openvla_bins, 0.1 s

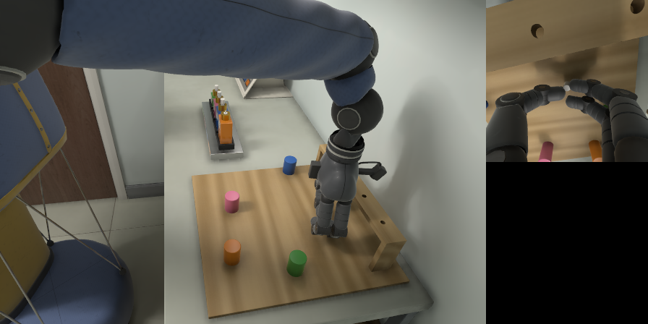R 164 125 653, -5 78 62, -7 61 -79, 2, tips 0 -14 159, 15 13 161, -15 9 159. Base. Camera 531, 5 -78 -62

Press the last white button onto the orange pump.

118 114 135 127 141 138 0 128 128 128 128 128 128 128 128 128 128 128 128
